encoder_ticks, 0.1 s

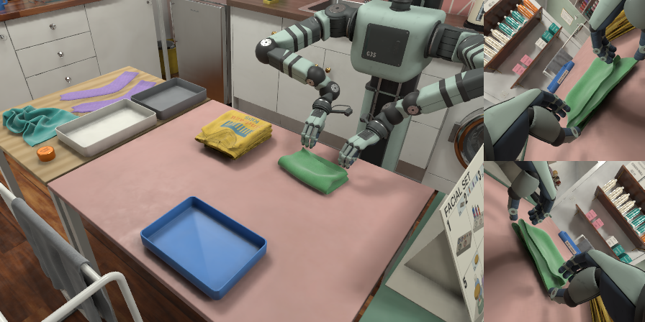R joints 71 35 84 125 38 78 -51, 475 -51 845, 38 6 -92, 91 14 39, 29, tips 12 19 105, 17 60 105, 3 60 105, -11 61 102. L joints 102 38 48 122 10 54 -56, 505 88 851, 32 -12 -94, -90 28 -34, 29, tips 12 -19 104, 18 -60 105, 3 -60 105, -11 -61 102. Torso joints 700. Base. Camera 1429 415 1534, -63 -51 -59, -63 78 0
2861,2452,3001,3465,2482,2936,1471,29,12,19,105,17,60,105,3,60,105,-11,61,102,3205,2478,2593,3441,2159,2661,1410,29,12,-19,104,18,-60,105,3,-60,105,-11,-61,102,700,0,0,2048

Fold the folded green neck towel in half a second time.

2675,2444,3270,3457,2622,2931,1381,34,12,16,105,17,62,105,3,62,106,-11,63,102,3224,2468,2627,3434,2268,2626,1493,33,12,-17,104,18,-62,105,3,-62,105,-11,-62,102,700,0,0,2048
